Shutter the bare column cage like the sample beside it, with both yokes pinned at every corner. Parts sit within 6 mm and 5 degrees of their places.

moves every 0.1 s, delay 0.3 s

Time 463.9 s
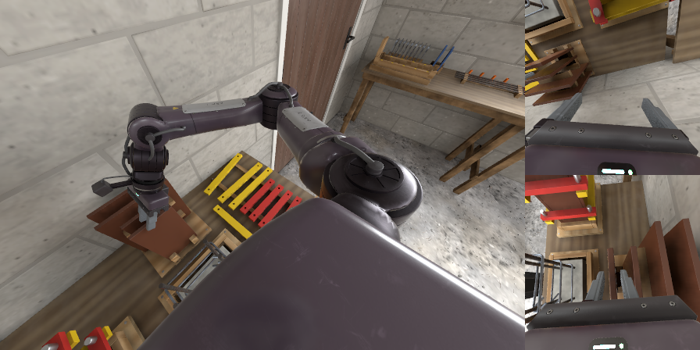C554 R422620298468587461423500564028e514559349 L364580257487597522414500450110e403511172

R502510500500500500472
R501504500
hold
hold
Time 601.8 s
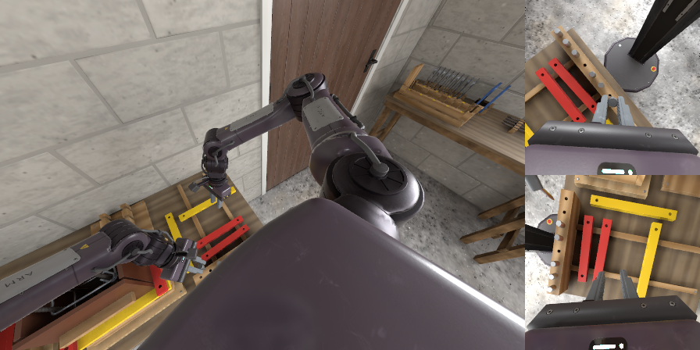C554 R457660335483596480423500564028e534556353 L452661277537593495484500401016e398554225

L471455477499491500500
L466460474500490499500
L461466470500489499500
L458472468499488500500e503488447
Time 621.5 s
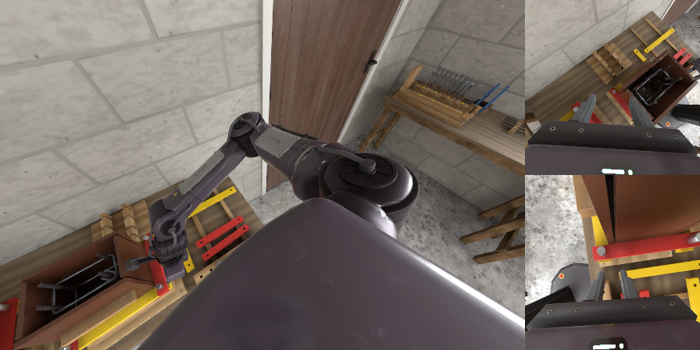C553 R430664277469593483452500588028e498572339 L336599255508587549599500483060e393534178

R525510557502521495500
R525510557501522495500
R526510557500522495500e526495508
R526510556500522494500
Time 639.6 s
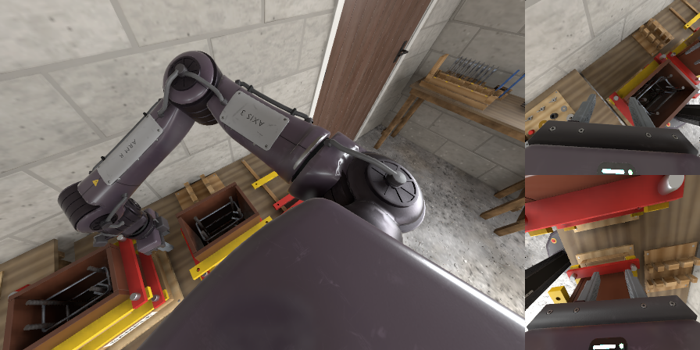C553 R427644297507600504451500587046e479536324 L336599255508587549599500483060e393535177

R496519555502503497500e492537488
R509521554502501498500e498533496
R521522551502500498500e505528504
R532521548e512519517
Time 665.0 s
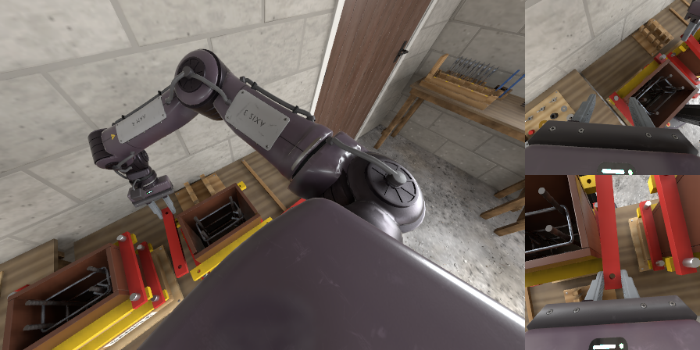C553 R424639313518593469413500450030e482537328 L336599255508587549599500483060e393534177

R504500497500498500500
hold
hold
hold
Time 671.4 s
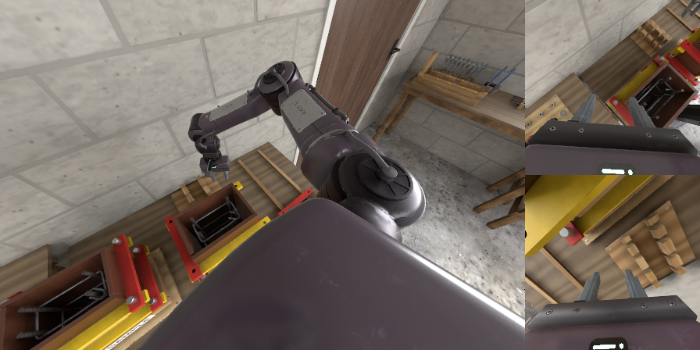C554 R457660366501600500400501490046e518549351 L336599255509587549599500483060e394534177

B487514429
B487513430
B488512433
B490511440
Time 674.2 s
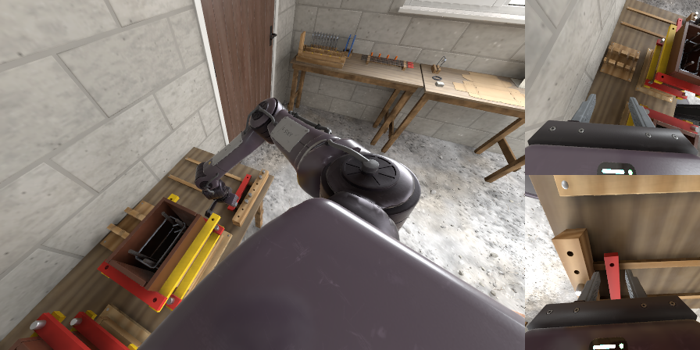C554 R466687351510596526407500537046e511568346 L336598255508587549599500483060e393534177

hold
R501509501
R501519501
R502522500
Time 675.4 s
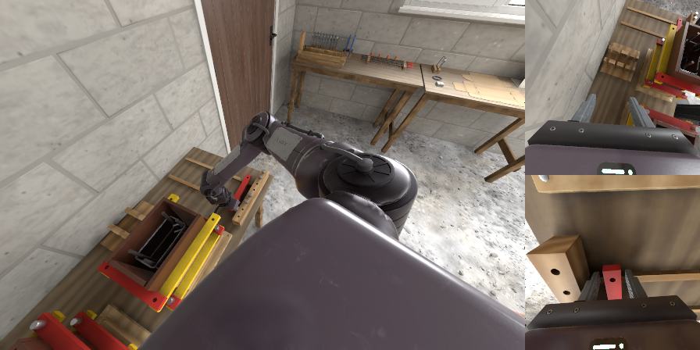C554 R467699352510596526407500537041e508575343 L336598255508587549599500483060e393534177

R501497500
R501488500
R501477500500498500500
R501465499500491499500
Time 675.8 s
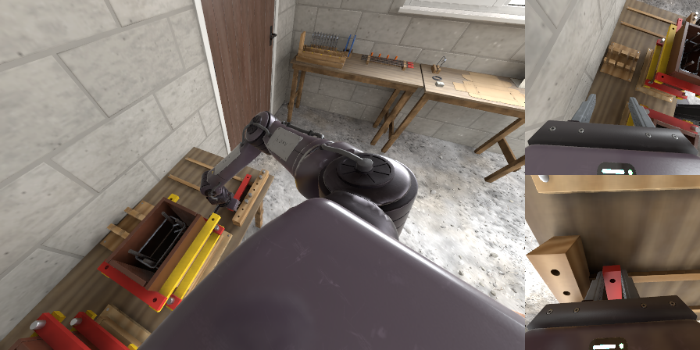C554 R467699352510596526407499537030e508574343 L336598255508587549599500483060e393534177

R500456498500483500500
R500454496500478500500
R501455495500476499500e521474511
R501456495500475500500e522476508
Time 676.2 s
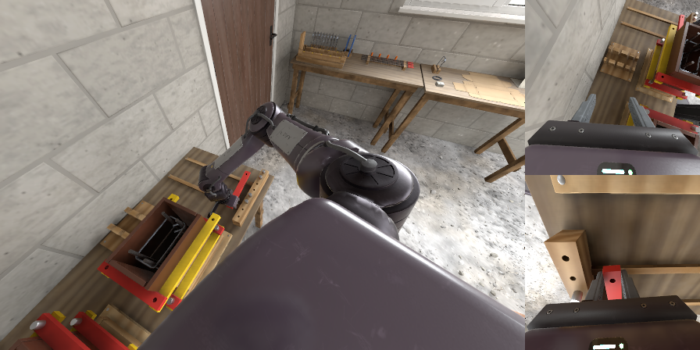C554 R467689351508596526405500531030e512568346 L336598255508587549599500483060e393534177

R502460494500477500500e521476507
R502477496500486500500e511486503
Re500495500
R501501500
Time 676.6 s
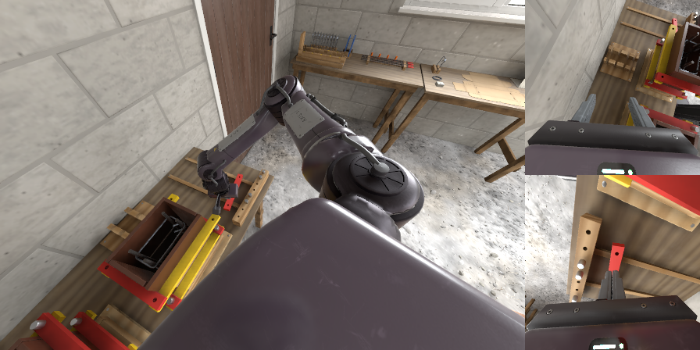C554 R466669350498596527400499496000e522555352 L336598255508587549599500483060e393534177

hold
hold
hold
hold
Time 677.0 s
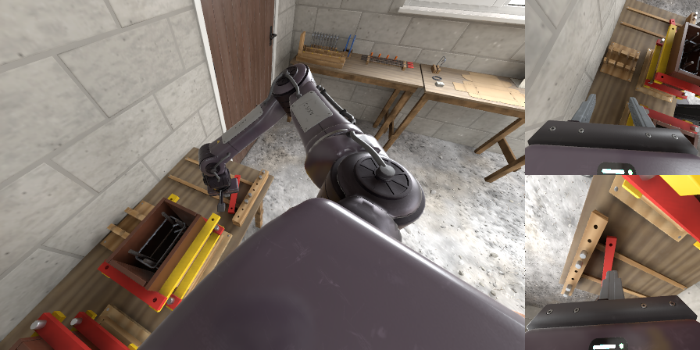C554 R466664349495596527401500483000e525551353 L336599255508587549599500483060e393534177

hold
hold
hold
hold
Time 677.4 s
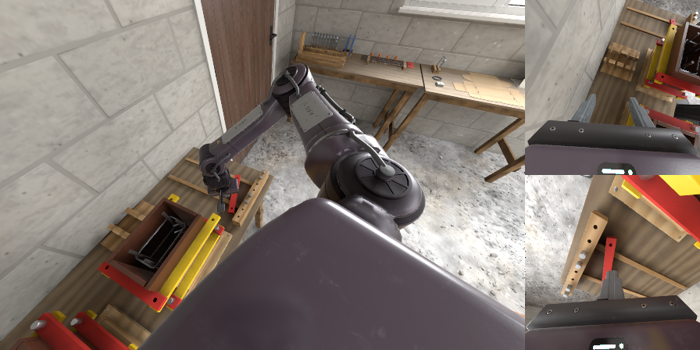C554 R466664349495596527401500483000e525551353 L336599255508587549599500483060e393534177

R502513499496503499540
R502527499491507499540
R502539499487511499540
R501544499485512499540
R501537499487510500537
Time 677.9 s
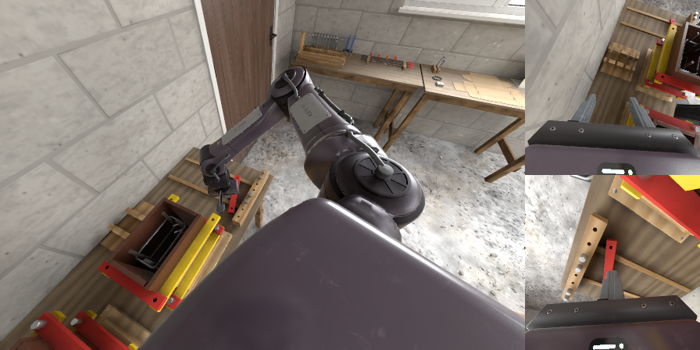C553 R466668349497597523401500487000e524553353 L336599255508587549599500483060e393534177

R501525499491507500500
R501514499495504500500
R501507499498502501500
hold
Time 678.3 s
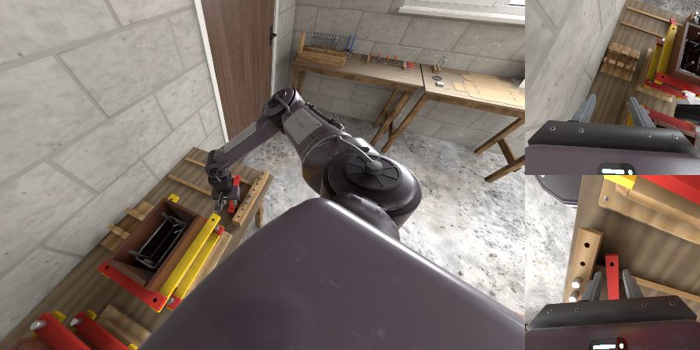C554 R467685348500600503400500503045e521563350 L336599255508587549599500483060e393534177

R502500500
R501500500500500500500
hold
R501499499
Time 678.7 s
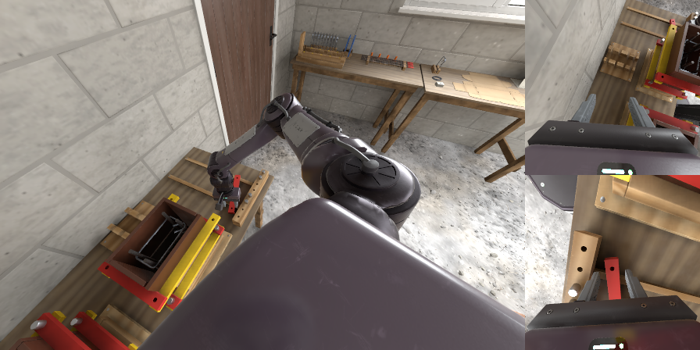C554 R466688348500600500400500506046e521566350 L336599255508587549599500483060e393534177

hold
hold
hold
R502509500
R502518499e489511494
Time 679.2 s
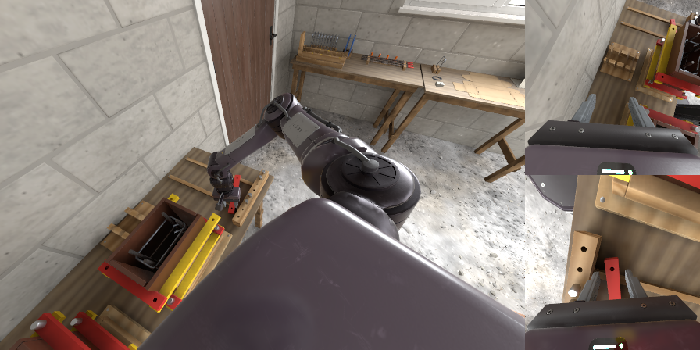C554 R466688348500600500400500506046e521566350 L336599255508587549599500483060e393534177

R502521499e488512493
R501518499
R501514500
R501509500
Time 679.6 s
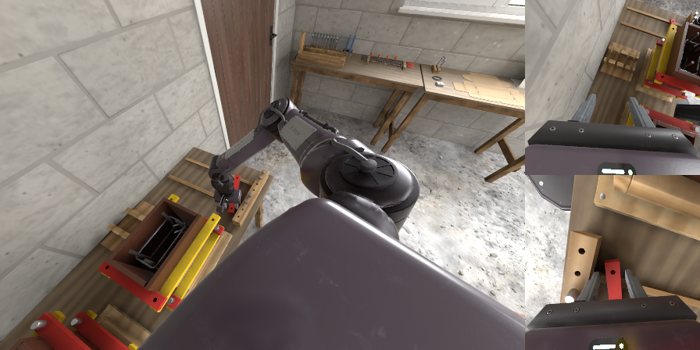C554 R467694348500600500400500506046e519569349 L336599255508587549599500483060e393534177

R502504500
hold
hold
R501500500500500500460
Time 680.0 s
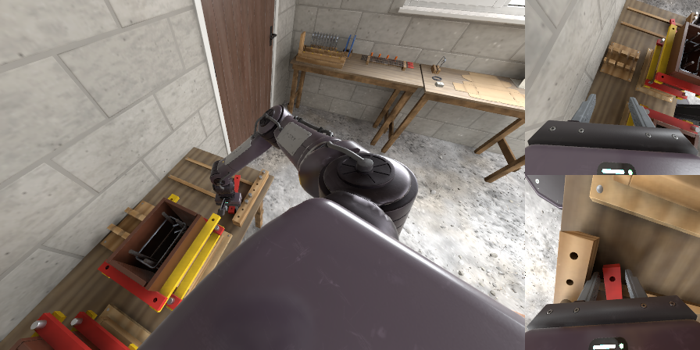C554 R467699348500600500400500506046e517573347 L336599255508587549599500483060e393534177

R501500500500500500460
R501499499500500500460
hold
R501499500500500501460
hold
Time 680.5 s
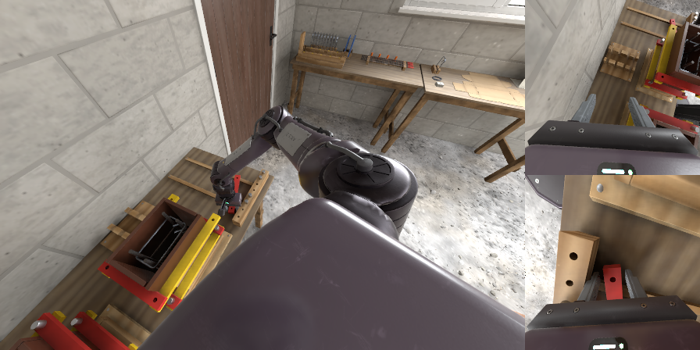C554 R467699348500600500400500506046e516573346 L336599255508587549599500483060e393534177

hold
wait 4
R501488500
R501475500500498500500
R500464499500494500500
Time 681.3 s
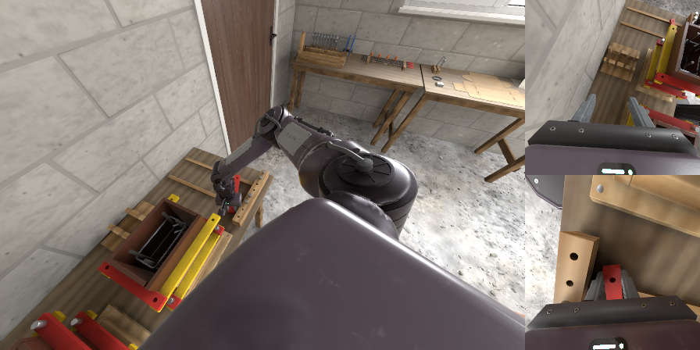C554 R467699348500600500400500506030e517573347 L336599255508587549599500483060e393534177

R499457498500488500500
R499450497500482500500e505468508
R500446496500478499500
R503446493500475499500e511471505
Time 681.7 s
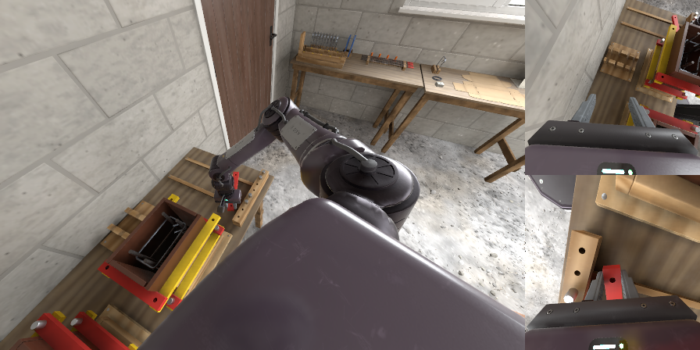C554 R467690347499600500400499502030e520567349 L336599255508587549599500483060e393534177

R505448491499474500500e516478505
R505450490499474500500e514478502
R505453487500474499500
R503457481500474500500
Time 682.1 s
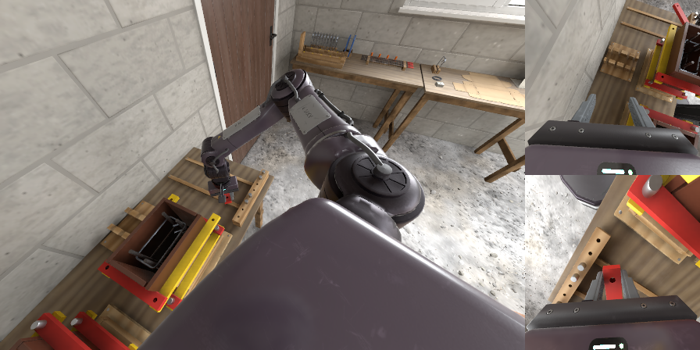C554 R466667346500600500405500469030e526553353 L336599255508587549599500483060e393534177

R501464474500474500500
R495474465500475500500
R491485459500478499500
R491495464500484499500
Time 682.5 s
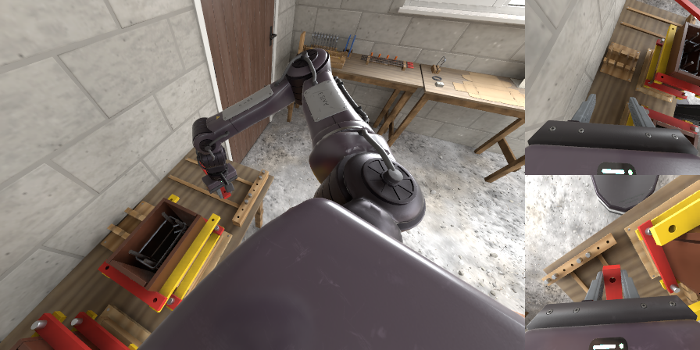C554 R468647339500600499424500434030e532543353 L336599255508587549599500483060e393534177

R491501472500490500500
R494504478500493501500
R496504482500495501500e485500497
R498502487499497501500e488499496
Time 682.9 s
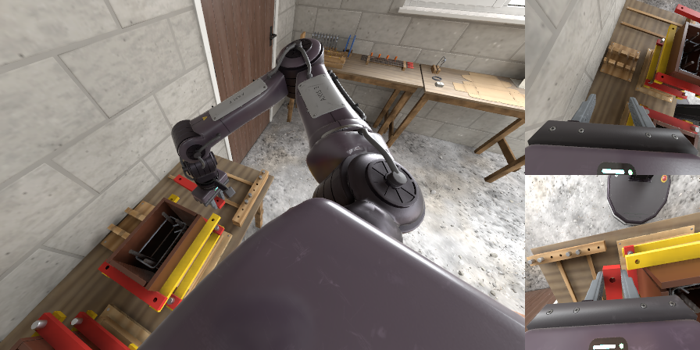C553 R464639324501600500450501414030e525539352 L336599255508587549599500483060e393534178

R499501492500498501500
R500500497
R500499500500500500500
R501500500
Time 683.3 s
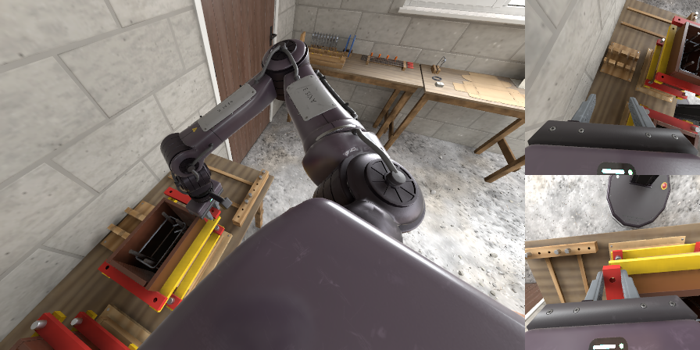C553 R462640316501600500457500410030e518539351 L336599255508587549599500483060e393534177

hold
hold
hold
R501501498
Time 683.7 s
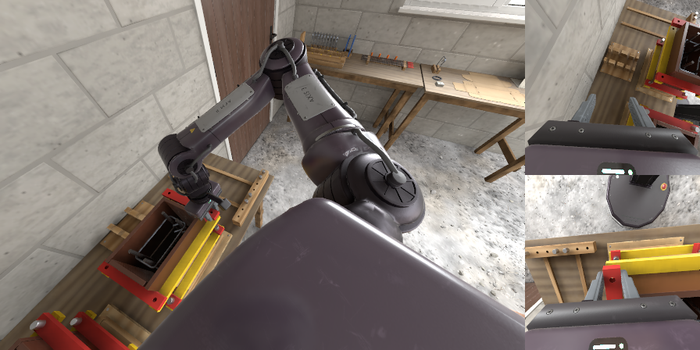C553 R461640315501600500458500409030e517539350 L336598255508587549599500483060e393534177

R500504496500500500500
R500505496
R500505496
R500504497499500500500
R501504498
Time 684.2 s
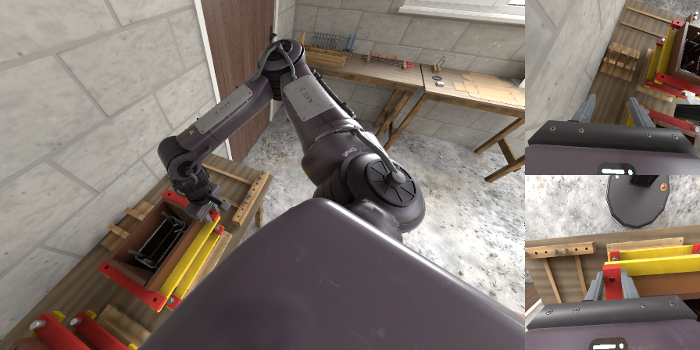C553 R461641314501600500458500409030e516539350 L336598255508587549599500483060e393534177

R501502499500500500500
hold
hold
hold
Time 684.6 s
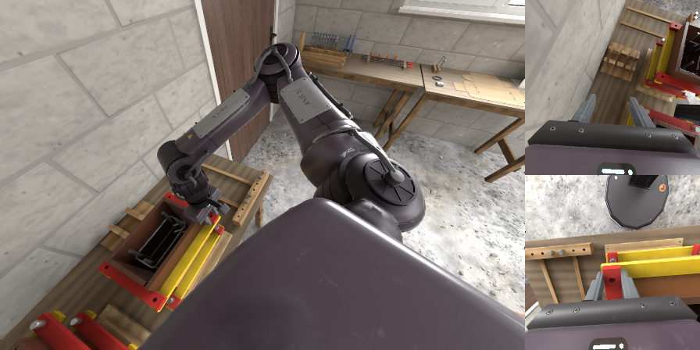C553 R460643313501600499458500409030e515541350 L336598255508587549599500483060e393534177

hold
R502500500500500499510
hold
hold
hold
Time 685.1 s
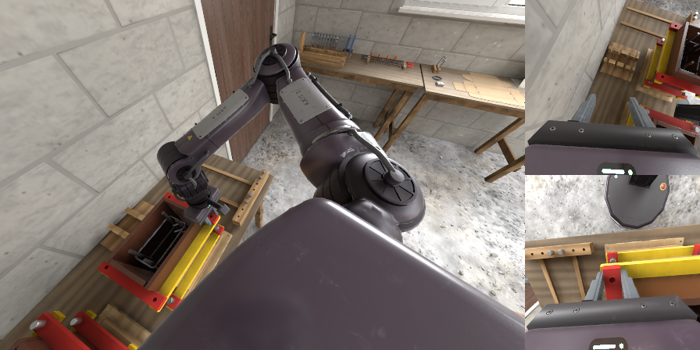C553 R460644313501600500458500409030e514541350 L336598255508587549599500483060e393534177

hold
hold
R504495498
R510489496
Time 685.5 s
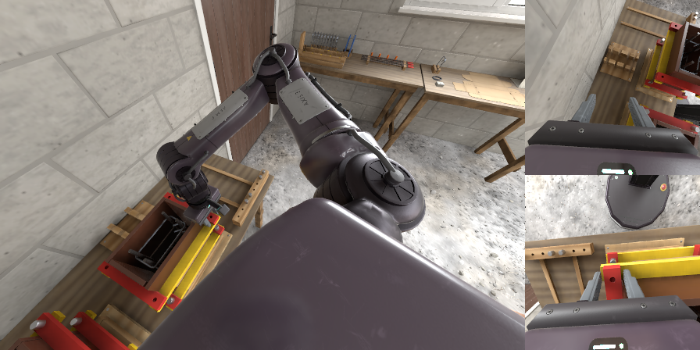C553 R460644313502600500458500409040e514541350 L336598255508587549599500483060e393534177

R516484500499502500500
R521482507499506499500
R524487521499512498494
R526495537498519497500
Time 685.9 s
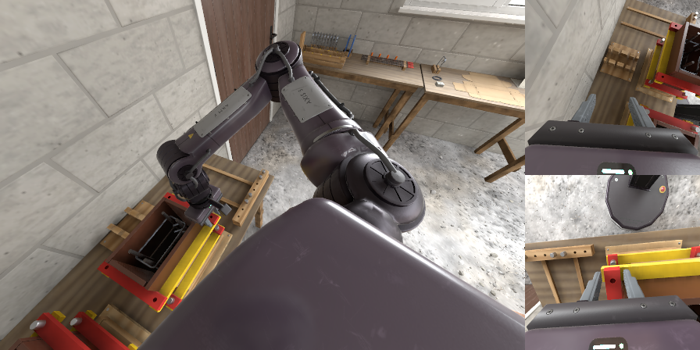C553 R463641312502600499457500410040e516540350 L336598255509587549599500483060e393534177

R526504548497523497500
R525511552497525497500e534506502
R523517551498526497500e527508501
R522522548499527498500e521510500
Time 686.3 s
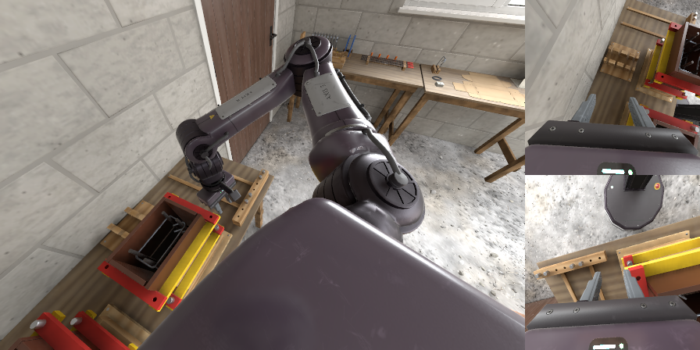C553 R473636324505600496438500421040e530538353 L336598255508587549599500483060e393534178

R522527546499527499500
R521529545499527499500
R521531544498527499500
R520532544498527500500
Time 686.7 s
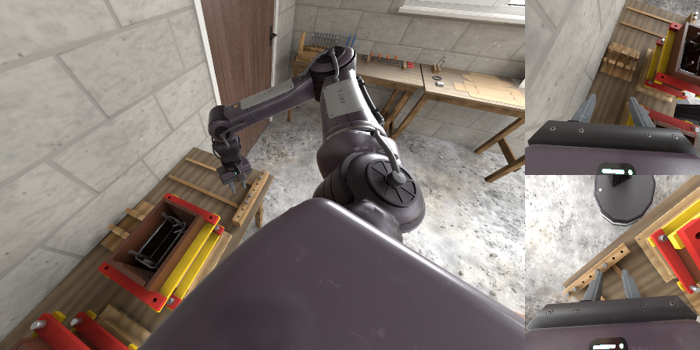C554 R483646346505599490412500452034e544543353 L336599255508587549599500483060e393534177

R520533543499527500500
R520533542499528500500
R518532540499526500500
R516529537499524501500
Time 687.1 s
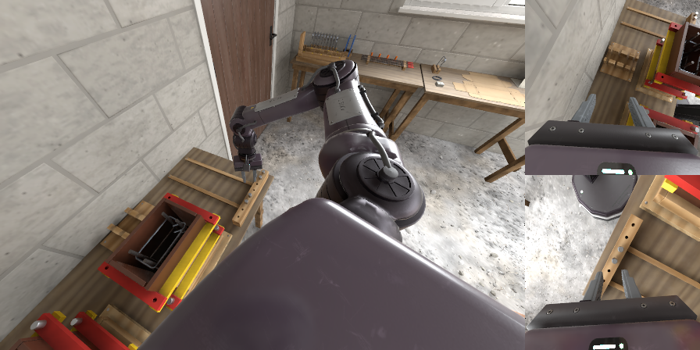C554 R491660366501599485400500492034e548549353 L335599255508587549599500483060e393534177

R513523529499519501500
R510515520499513500500
R505509512500508500500
R503505506501505500500
